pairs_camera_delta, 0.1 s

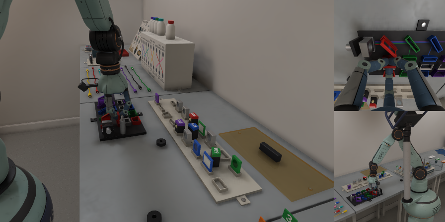R -171 13 755, 2 89 45, 18 -45 88, 2, tips 0 -9 144, 6 1 144, -11 6 146. Base. Camera 393, 3 -90 -43

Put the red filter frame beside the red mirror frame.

position x=-1 y=+6 z=+1 rotation rx=-0.1 ry=-0.1 rz=+0.1 grip=+6 thumb thumb_x=+0 thumb_y=+14 thumb_z=-8 index index_x=-20 index_y=-10 index_z=-15 middle middle_x=+24 middle_y=-13 middle_z=-16 | base forward=+0 left=+0 turn_left=+0.0
